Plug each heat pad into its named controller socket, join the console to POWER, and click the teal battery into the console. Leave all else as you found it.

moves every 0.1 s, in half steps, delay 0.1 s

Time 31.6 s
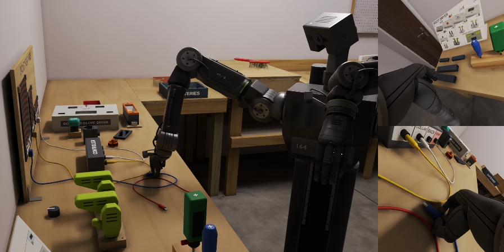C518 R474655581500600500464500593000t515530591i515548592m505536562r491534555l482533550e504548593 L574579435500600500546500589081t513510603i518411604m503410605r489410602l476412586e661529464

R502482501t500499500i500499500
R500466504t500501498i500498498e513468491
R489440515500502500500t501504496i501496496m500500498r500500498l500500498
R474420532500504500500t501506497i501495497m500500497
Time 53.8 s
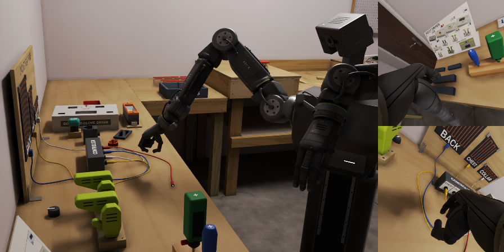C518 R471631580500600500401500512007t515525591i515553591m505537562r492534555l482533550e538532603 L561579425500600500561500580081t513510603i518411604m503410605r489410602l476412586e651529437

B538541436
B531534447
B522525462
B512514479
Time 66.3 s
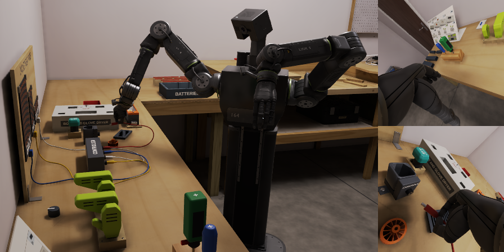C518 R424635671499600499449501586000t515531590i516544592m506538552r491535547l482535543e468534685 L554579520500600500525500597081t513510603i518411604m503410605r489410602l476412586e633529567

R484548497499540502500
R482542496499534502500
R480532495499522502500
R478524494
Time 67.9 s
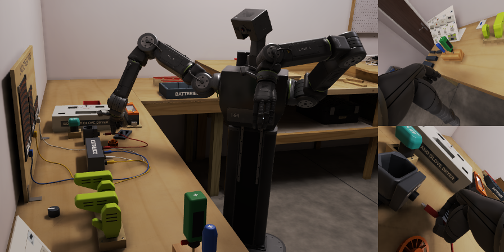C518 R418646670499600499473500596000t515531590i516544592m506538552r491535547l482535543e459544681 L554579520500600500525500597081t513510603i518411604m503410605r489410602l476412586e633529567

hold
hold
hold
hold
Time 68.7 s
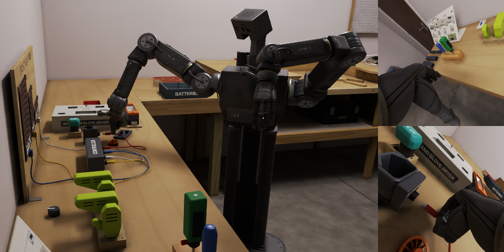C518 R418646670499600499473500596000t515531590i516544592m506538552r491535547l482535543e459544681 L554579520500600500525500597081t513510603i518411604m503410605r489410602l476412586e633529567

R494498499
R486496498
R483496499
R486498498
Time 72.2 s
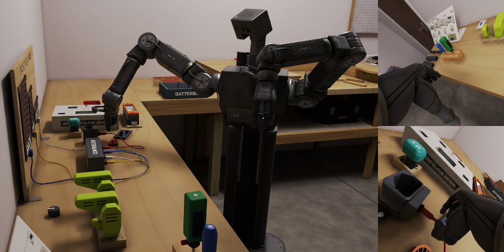C518 R412639668499600499468500595007t515525591i515554592m505537562r491534553l482534548e462541682 L554579520500600500525500597081t513510603i518411604m503410605r489410602l476412586e633529567

R491442505500452500500
R481446507500452500500
R472452511500452500500r500500501
R464462514500452500500l501499500
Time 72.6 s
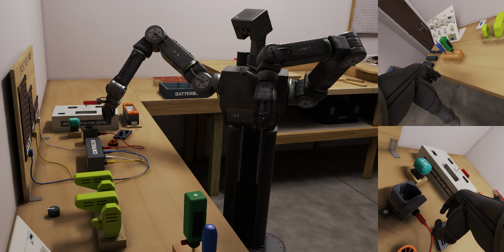C518 R410630669499600499443500582006t515526591i515553592m505537562r491534555l481534549e468534685 L554579520500600500525500597081t513510603i518411604m503410605r489410602l476412586e633529567

R457470517500452500500
R451480519500452500500
R449488520502452501500l500500501
R447492519502450501500l500500501
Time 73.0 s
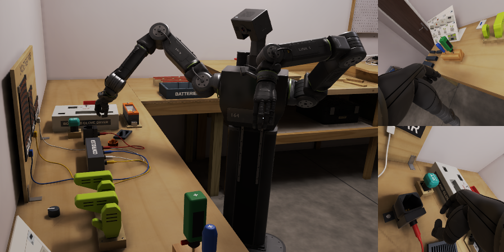C518 R403626671500600499425500566006t515526591i515553592m505537562r491534555l482533549e471534688 L554579520500600500525500597081t513510603i518411604m503410605r489410602l476412586e633529567

R447494519501450503500
R447496519499450502500
R449496520499452502500
R447498519500452500500
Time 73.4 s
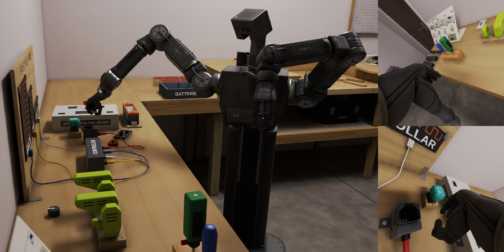C518 R394625674500600500409500542006t515526591i515553592m505537562r491534555l482533550e471536691 L554579520500600500525500597081t513510603i518411604m503410605r489410602l476412586e633529567

R447496519500452500500
R447496519500452500500
R447496519499450502500
R446496521501450503500
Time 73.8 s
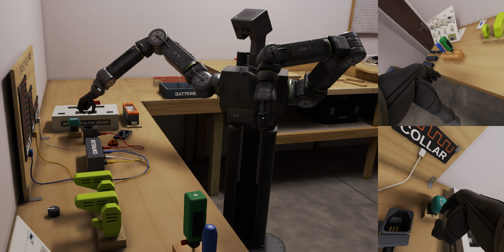C518 R385625677501600499401501516006t515526591i515553592m505537562r491534555l482533550e469541694 L554579520500600500525500597081t513510603i518411604m503410605r489410602l476412586e633529567

R449498520502452501500
R451498519502456501500
R457498515502460501500
R465498512502466501500
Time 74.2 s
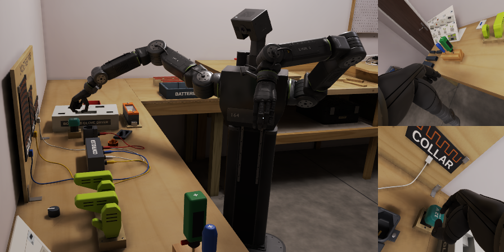C518 R376624680501600500401501489006t515526591i515553592m505537562r491534555l482533550e467556701 L554579520500600500525500597081t513510603i518411604m503410605r489410602l476412586e633529567

R475496510502472501500
R486496507499482502500
hold
hold
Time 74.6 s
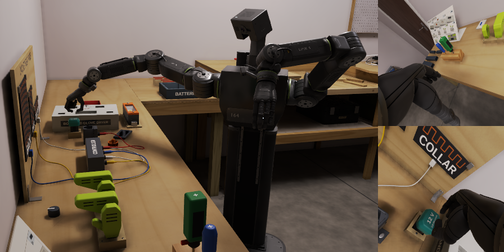C518 R371624682501600500404501472006t515526591i515553592m505537562r491534555l482533550e464565702 L554579520500600500525500597081t513510603i518411604m503410605r489410602l476412586e633529567

hold
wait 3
Rt500497503i500504504m500500503
Rt500487511i499514512m500501518
Rt501476514i501526513m499518535
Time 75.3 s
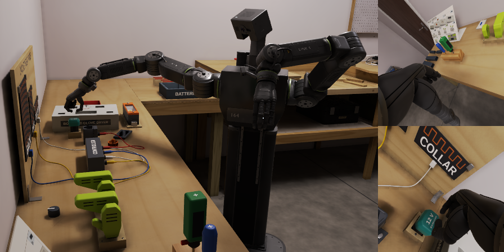C518 R370624682500600500404500471008t515525592i515555594m505537564r491534555l482533550e464566702 L554579520500600500525500597081t513510603i518411604m503410605r489410602l476412586e633529567

Rt500471510i503531507m500546538
Rt499475503i505519502m500547526
Rt498485499i505509499m502537509
Rt498493498i503503499m501517500
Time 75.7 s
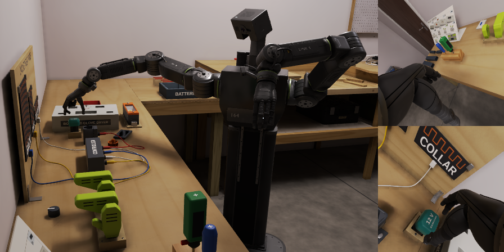C518 R370624682500600500404500471076t514494605i518587605m504579606r491534555l482533550e464566702 L554579520500600500525500597081t513510603i518411604m503410605r489410602l476412586e633529567

hold
hold
hold
hold
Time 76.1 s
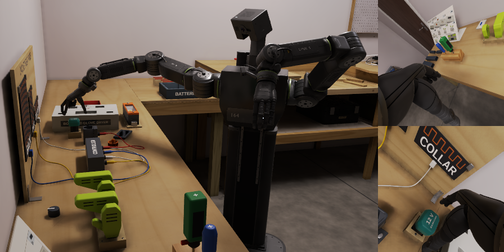C518 R370624682500600500404500471081t513490603i520586605m505589605r491534555l482533550e464566702 L554579520500600500525500597081t513510603i518411604m503410605r489410602l476412586e633529567

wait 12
R498516499t500504501i500501500m500498500
R495532497t500510501i500497500m500493500
R493546497m500489500
R496548498t500507501i500497500m500494501
R500542500502500501500i500496499m500495500
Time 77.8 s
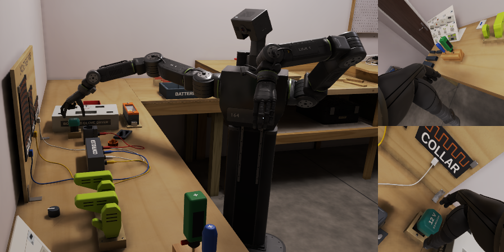C518 R369630681500600500404500471071t513499604i519583606m505581605r491534555l482533550e463570701 L554579520500600500525500597081t513510603i518411604m503410605r489410602l476412586e633529567

R502532501
R504518502t500504500i501500500m500499500
Rt500512500i500497501m500495500r500500498l500500499
Rt500500499i500499500m500499500r500499500l501500500
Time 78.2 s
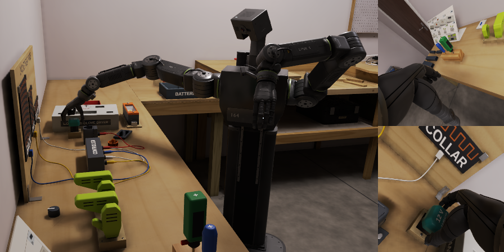C518 R369635681500600500404500471066t513500605i520579605m505579605r491534555l482533550e462571700 L554579520500600500525500597081t513510603i518411604m503410605r489410602l476412586e633529567

Rt500497500i500498500r500500501
Rm500502500r500500501l500500501
R502498501
Rt500504500i500495500m500495500
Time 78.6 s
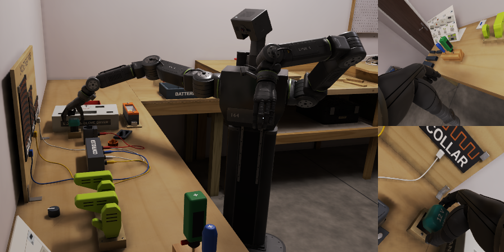C518 R369635681500600500404500471064t513501605i520578605m505578605r492534556l482533550e462571700 L554579520500600500525500597081t513510603i518411604m503410605r489410602l476412586e633529567

R502500501t500504500m500495500
Rm500495500
Rt500504500i500495500m500495500
Ri500495500m500495500
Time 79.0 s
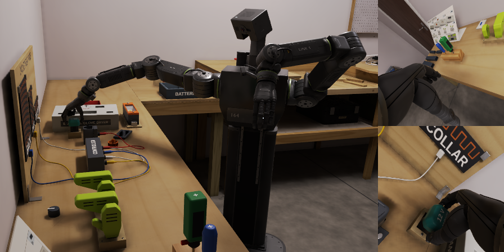C518 R369636681500600500404500471055t513505605i520573605m505572605r492534556l482533550e462571700 L554579520500600500525500597081t513510603i518411604m503410605r489410602l476412586e633529567

Rt500504500i500495500m500495500
Rt500503500i500495500m500495500
Rt499500500i500495500m501500500
Rt500508499m500496499l501500499
Rt502526496i499489499m500489497r500500498l501500498
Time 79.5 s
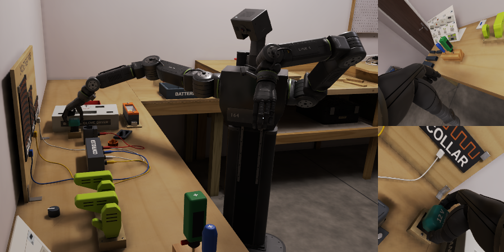C518 R369636681500600500404500471049t512506605i520568606m505569605r492534556l482533550e462571700 L554579520500600500525500597081t513510603i518411604m503410605r489410602l476412586e633529567

Rt504542488i498482496m499481494
Rt504544485i498479495m499479493r500500497l500500498
Rt504544484i498476494m499476492l500500498
Rr500500498
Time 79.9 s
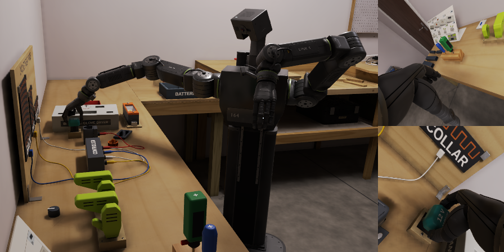C518 R369636681500600500404500471045t513510605i519567605m505568605r492534553l482533548e462571700 L554579520500600500525500597081t513510603i518411604m503410605r489410602l476412586e633529567

Rr500500498l501500498
Rr500500498
hold
Rt504544483r500500498l500500498
R504498502
hold
Rr500501498l500501499
R504498500
hold
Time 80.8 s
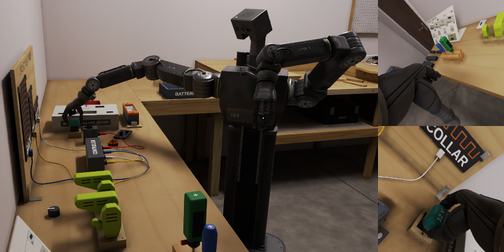C518 R369636681500600500404500471045t513510605i519567605m505567605r492534548l482534544e462571700 L554579520500600500525500597081t513510603i518411604m503410605r489410602l476412586e633529567

hold
Rr500501499l500501499
R502496501
R502484501
R502470501
R504446502
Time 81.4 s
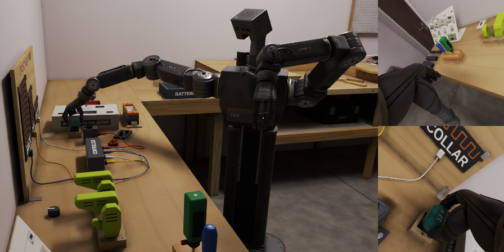C518 R369635681500600500404500471045t513510605i519567605m505567605r492535547l482535543e462571700 L554579520500600500525500597081t513510603i518411604m503410605r489410602l476412586e633529567

R504430502500502500500r499501499
R504428502500516500500
R502438501500532500500
R503450499500542500500
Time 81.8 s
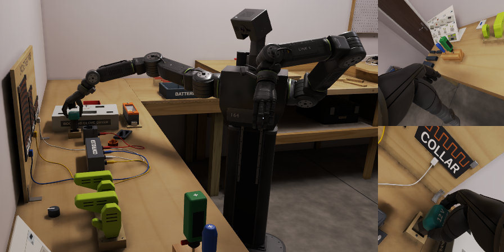C518 R369626681500600501404500473045t513510605i519567605m505567605r491536547l482535543e463567701 L554579520500600500525500597081t513510603i518411604m503410605r489410602l476412586e633529567

R504456497500546500500
R509458495500548500500e500430467
R512458494500550500500
R517462488500550500500
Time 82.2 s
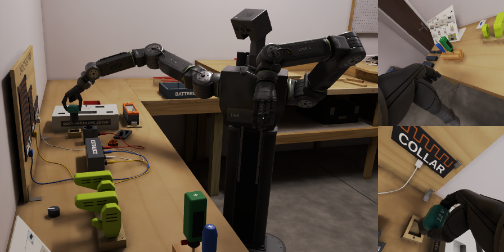C518 R370618681501600501400501502045t513510605i519567605m505567605r491536547l482535543e464553696 L554579520500600500525500597081t513510603i518411604m503410605r489410602l476412586e633529567

R521466483500548500500
R526472479499548502500
R528480478499548502500
R531486477500548500500
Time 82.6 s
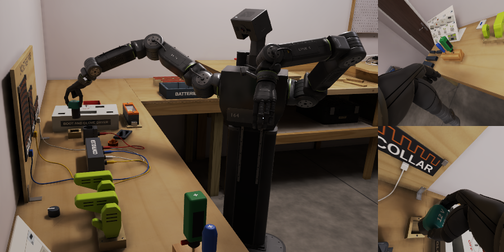C518 R372613678501600501403501526045t513510605i519567605m505567605r491536547l482535543e464545691 L554579520500600500525500597081t513510603i518411604m503410605r489410602l476412586e633529567

R534492476500548500500
R533494473500548500500t503544484
R533494473500550500500
R533496473500550500500
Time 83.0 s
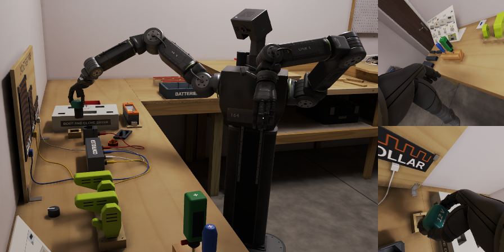C518 R377612674501600501414500551045t513510605i519567605m505567605r491536547l482535543e464538684 L554579520500600500525500597081t513510603i518411604m503410605r489410602l476412586e633529567

R534496474500548500500
R534498476500548500500e489488457
R534498476500548500500
R532498475500548500500
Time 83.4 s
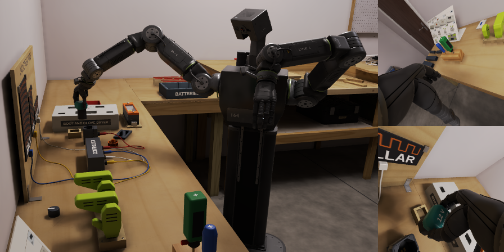C518 R382611670501600501432500573045t512510605i519567605m505567605r491536547l482535543e463535677 L554579520500600500525500597081t513510603i518411604m503410605r489410602l476412586e633529567

R533500473500548500500
R532502475500546500500
R528506478499542497500
R525512481498532499500e487504467
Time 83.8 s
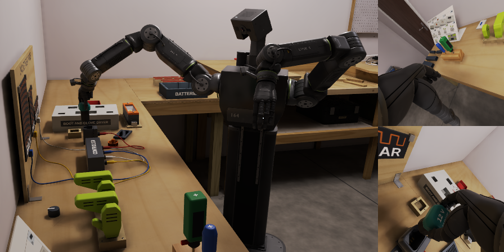C518 R388612665501600501458500591045t512510605i519567605m505567605r491536547l482535543e461535670 L554579520500600500525500597081t513510603i518411604m503410605r489410602l476412586e633529567

R523520484500524500500e490500460
R518518491500514500500e494496466
hold
hold
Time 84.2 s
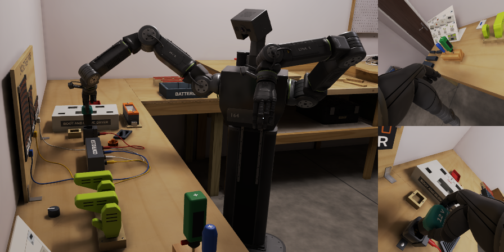C518 R391615662501600500470500596045t512510605i519567605m505567605r491536547l482535543e460534665 L554579520500600500525500597081t513510603i518411604m503410605r489410602l476412586e633529567

hold
R502496501
hold
R503498499
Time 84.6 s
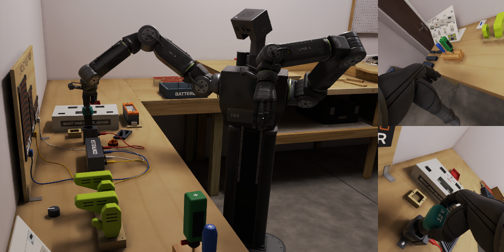C518 R391616662501600500471500596045t512510605i519567605m505567605r491536547l482535543e460534665 L554579520500600500525500597081t513510603i518411604m503410605r489410602l476412586e633529567

R501504498
R500508500
R500510500
R502512501
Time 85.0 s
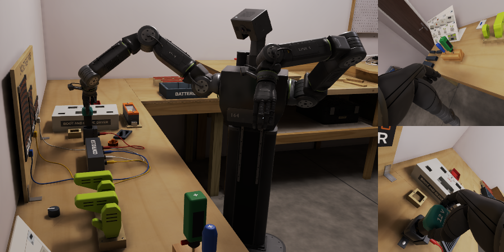C518 R391616662501600500471500596045t512510605i519567605m505567605r491536547l482535543e459535664 L554579520500600500525500597081t513510603i518411604m503410605r489410602l476412586e633529567

R504512502
R504512502
R504512502
R502508501
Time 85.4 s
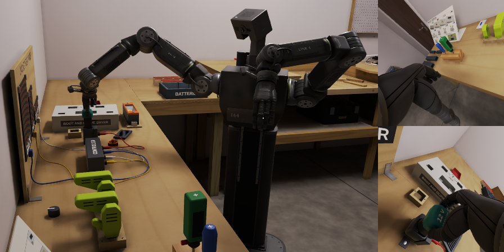C518 R391619662501600500471500596045t512510605i519567605m505567605r491536547l482535543e458537664 L554579520500600500525500597081t513510603i518411604m503410605r489410602l476412586e633529567

R502504501
hold
hold
R504500502
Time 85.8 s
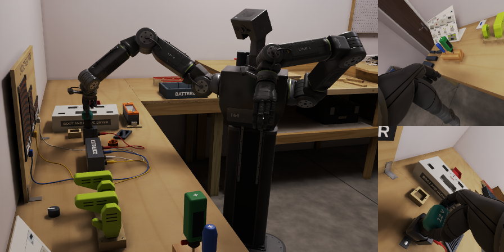C518 R390620662501600500471500596045t512510605i519567605m505567605r491536547l482535543e458537664 L554579520500600500525500597081t513510603i518411604m503410605r489410602l476412586e633529567

R504512502
R504526502
R504536502
R502540501
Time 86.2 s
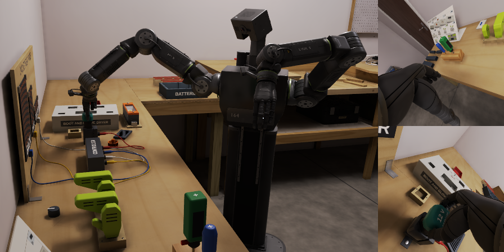C518 R391624662501600500471500596045t512510605i519567605m505567605r491536547l482535543e456539664 L554579520500600500525500597081t513510603i518411604m503410605r489410602l476412586e633529567

R502536501
R504532502
R504526502
R504524502
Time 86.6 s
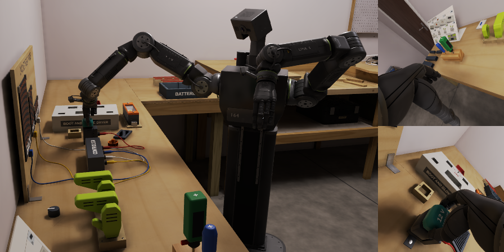C518 R391630662501600500471500596045t512510605i519567605m505567605r491536547l482535543e454542664 L554579520500600500525500597081t513510603i518411604m503410605r489410602l476412586e633529567

R502520501
R502518501
R502520501
R502518501
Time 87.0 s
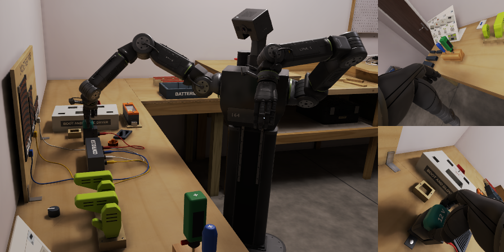C518 R391632662501600500471500596044t512510605i519567605m505567605r491536547l482535543e453543664 L555579520500600500525500597081t513510603i518411604m503410605r489410602l476412586e633529567

R502508501
R502498501
R502494501
R503490499
R503490499
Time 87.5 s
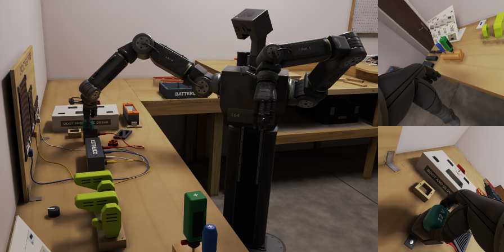C518 R391631662501600500471500596045t512510605i519567605m505567605r491536547l482535543e454543664 L554579520500600500525500597081t513510603i518411604m503410605r489410602l476412586e633529567

hold
hold
R502492501t502524495i499488498m500488497
R504492502t500499500i500499500m500499500
R504490502i500501500m500501500
